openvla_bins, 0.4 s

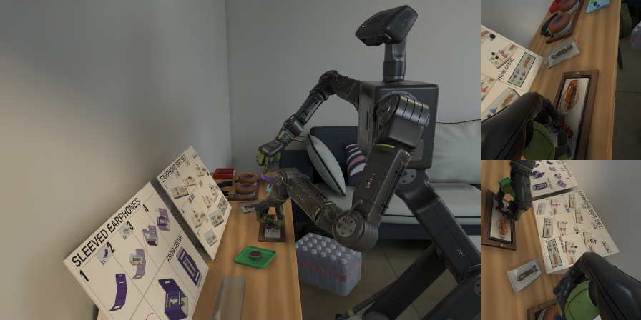R 102 47 1525, -30 91 30, -70 0 -71, 0, tips 21 44 80, 17 47 124, 6 44 75, -10 41 66, -22 39 60. L 112 236 1284, 8 98 18, 61 10 -78, 3, tips 18 -33 107, 18 -60 107, 7 -44 75, -10 -40 66, -22 -39 59. Base. Camera 567, -3 -97 -25

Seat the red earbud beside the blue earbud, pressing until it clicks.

128 128 128 128 128 128 0 128 128 128 128 128 128 128 128 128 128 128 128 128 128 128 129 129 126 129 131 130 9 128 128 128 128 128 128 128 128 128 128 128 128 128 128 128 128 128 128
